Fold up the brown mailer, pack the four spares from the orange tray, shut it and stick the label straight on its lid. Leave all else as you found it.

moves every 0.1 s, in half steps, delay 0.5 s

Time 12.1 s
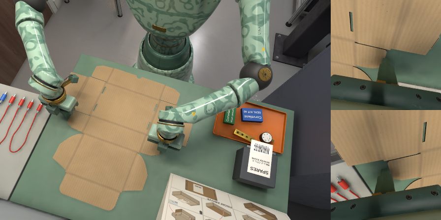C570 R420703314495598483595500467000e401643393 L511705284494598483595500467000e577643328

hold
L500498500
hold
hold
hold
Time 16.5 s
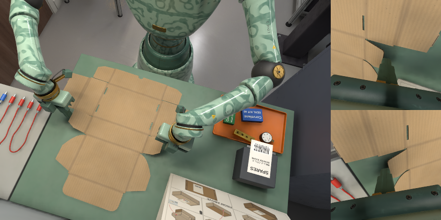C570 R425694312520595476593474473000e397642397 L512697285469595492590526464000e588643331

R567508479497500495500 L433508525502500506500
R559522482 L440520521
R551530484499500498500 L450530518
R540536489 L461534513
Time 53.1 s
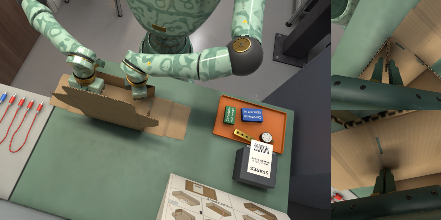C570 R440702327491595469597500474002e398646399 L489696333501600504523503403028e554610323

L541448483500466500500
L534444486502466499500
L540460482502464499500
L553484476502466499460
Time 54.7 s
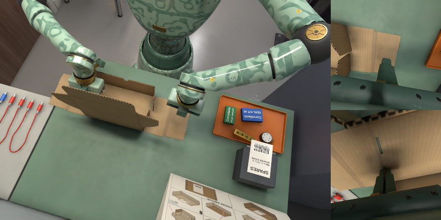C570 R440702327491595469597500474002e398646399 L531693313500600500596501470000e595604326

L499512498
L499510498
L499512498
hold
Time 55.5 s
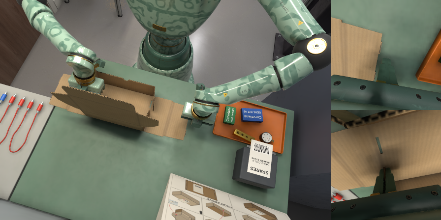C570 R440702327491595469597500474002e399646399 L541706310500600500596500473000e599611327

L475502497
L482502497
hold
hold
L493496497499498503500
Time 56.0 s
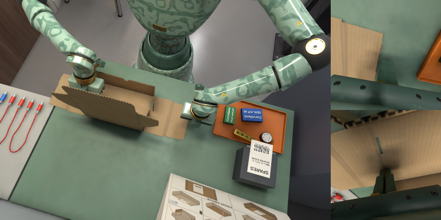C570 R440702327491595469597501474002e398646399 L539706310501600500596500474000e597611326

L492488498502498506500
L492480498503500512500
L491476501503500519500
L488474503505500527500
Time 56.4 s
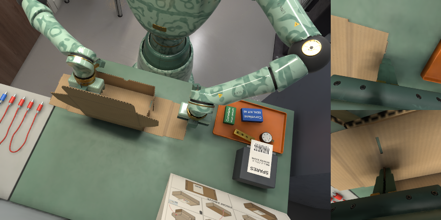C570 R440702327491595469597501474002e398646399 L538706310501600500596500473000e595611326

L483472503510500534500
L480472506512500537500
L477474505510500539500
L475478506510500539500
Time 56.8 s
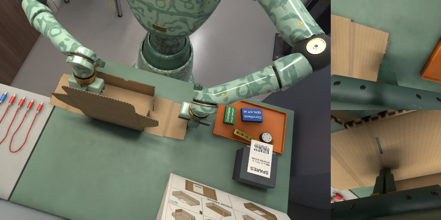C570 R440702327491595469597501474002e398646399 L537703309493600502596507474000e600611328

L475480506510502539500
L474486507510502539500
L473492505511500536500
L468496509511500533500
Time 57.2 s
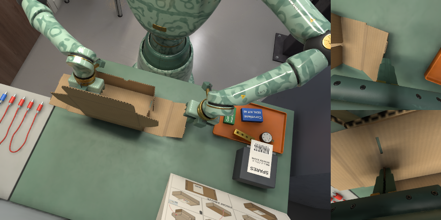C570 R440702327491595469597501474002e398646399 L535697310469595508592532476000e610613333

L462502507508500528500
L467514507503500517500
L473528505
L477536505500500496500e475508483
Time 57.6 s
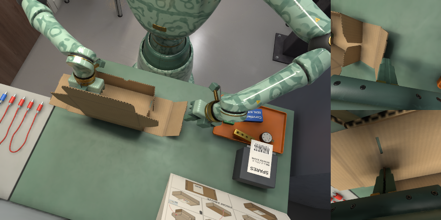C570 R440702327491595469597501474002e398646399 L531694311445582515580557478000e616618338

L477538505497500488500e469498477
L483524503494500480500
L488502503494500475500
L489480502493498478500
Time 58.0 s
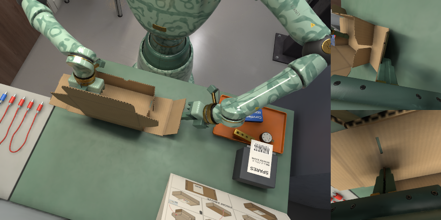C570 R440702327491595469597501474002e398646399 L524697313435574517571567481000e614624337

L489462502494498483514
L484452505496500490508
L474446507500502496531
L457456511
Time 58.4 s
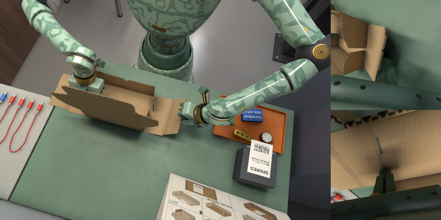C570 R440702327491595469597501474002e398646399 L521702314445582515579557479000e608621332

L443468515502500499529
L440480517e451482479
L440488517e449484480
L443494515e452492483
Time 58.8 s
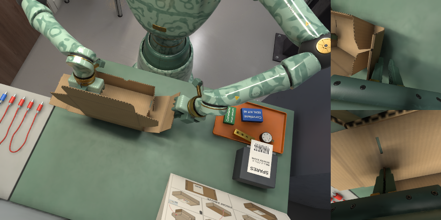C570 R440702327491595469597500474002e398646399 L517692315451587512584550477024e605613330

L449496513500500500500e455494486
L454502510498500494500
L463512509495500484500
L475518506493500474500
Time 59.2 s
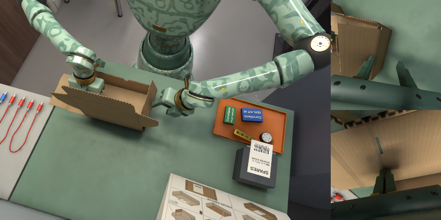C570 R440702327491595469597501474002e398646399 L505687318452587513584550478053e595609326

L489518502491500468496
L497516499489500464500
L500514496485498465495
L503512493480498468500
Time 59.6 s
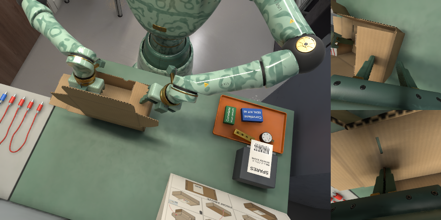C570 R440702327491595469597501474002e398646399 L496687320457589511586545477053e584607323

L503512489475498471497
L502518485469498481500e444482509
L502524480466498491494e463504505
L501526478465498501500e485524498
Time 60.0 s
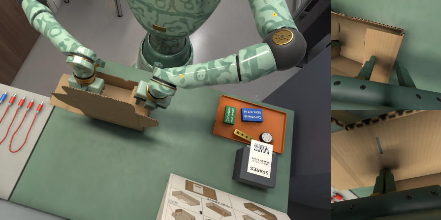C570 R440702327491595469597501474002e398646399 L494690321479598504594521475047e568600322

L501528478464498506495e497538495
L499530479463500509500e503550493
L497530481468500509500e506556494
L499526484476500508500e507548496
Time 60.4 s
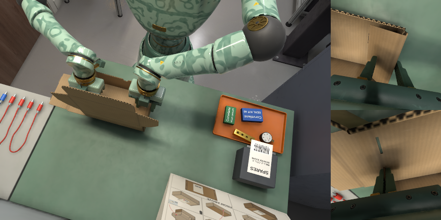C570 R440702327491595469597500474002e398646399 L494693318494598482597502474038e557596323

L504516488484500505489e512534497
L512506493e519524497
L516504492499500498494e522518498
L514504491501498497490
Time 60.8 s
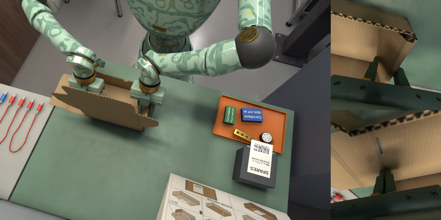C570 R440702327491595469597500474002e398646399 L494699314489590458597500474033e556606322

L510506494500498496490
L507506496500500496491
hold
L501506497501500497497
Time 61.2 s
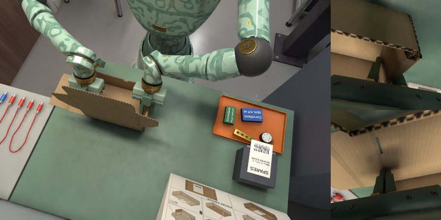C570 R441702327491595469596500474002e399646399 L495700313485586452596502474022e560611322

hold
hold
L501506497
hold
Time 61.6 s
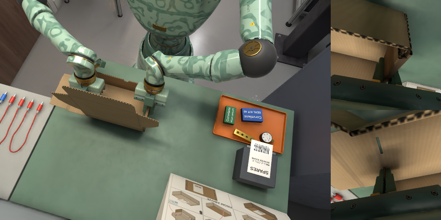C570 R441702327491595469596500474002e399646399 L496700313486586452597501474010e561611322

L501512497
L501520497
L501528497
L501538497
L499540498
R498502497500500500500 L498502497500500500500
hold
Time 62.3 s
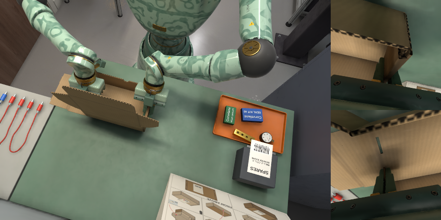C570 R441702327491595469596500474002e399646399 L496700313486586451597501474010e561611322

hold
hold
hold
L500502500500500500495
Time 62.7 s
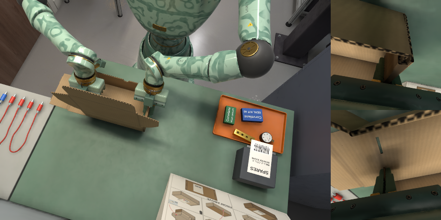C570 R441702327491595469596500474002e399646399 L496701313487586450597500474009e560612322

R504500500 L503500498500500500495
R518500495500502500500 L516500492500502500495
R536500494500506500500 L532500483500506500500
R543502494500506500500 L539502480500506500500
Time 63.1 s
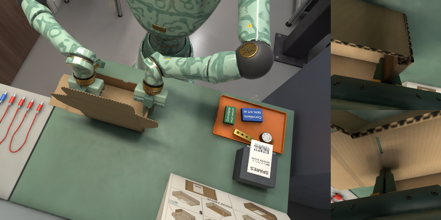C570 R440702326491595470596500474002e399646399 L496701312487586450596499474009e560612322

R542502492500506500500 L538502481500506500500e554506499
R538502493500506500500 L533500484500506500500e553514502
R535502495500506500500 L528500485e549512502
R526502496 L520500487501504502500e533504503
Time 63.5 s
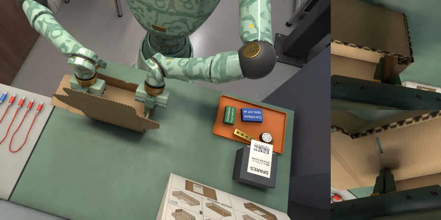C570 R445702325490595470596501471002e401647396 L500701310485586451596499471009e564612321

R516502499500500500520 L514502491
R509502499500500500500 L507506496
R504494502 L504512500
R506458513
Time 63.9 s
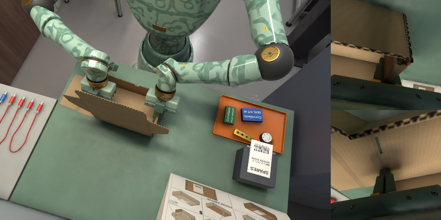C570 R453702324489595470594501466002e406648392 L507701306483586451594499467009e575614322

R508422524500502500500
R508420524502512496500
R507436519507524493540
R506452517509532492540
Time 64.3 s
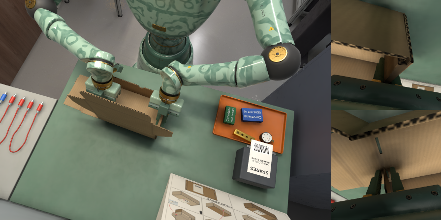C570 R455701324489595471594501466022e408648390 L508701305483586451594500466009e577614322

R510458520508534490540
R514470529510536489528
R517484539510536489500
R519494542511536491500
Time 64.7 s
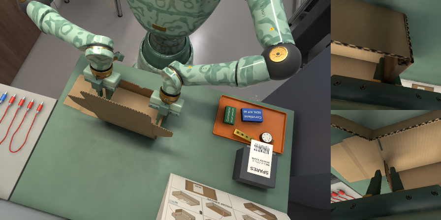C570 R456687329489596473591499458037e405640388 L508701305483586451594500466009e578614322

R519498542511534491500
R521500541510534489500
R520500544510536489500
R520500544508536490500 L501512502
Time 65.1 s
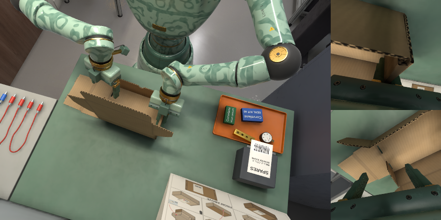C570 R459681335491598481576495436090e404634386 L508701305483586451594500466009e578614322

R520500539508532490500
R513500525506520494500
R504500507503506498500
R500500500
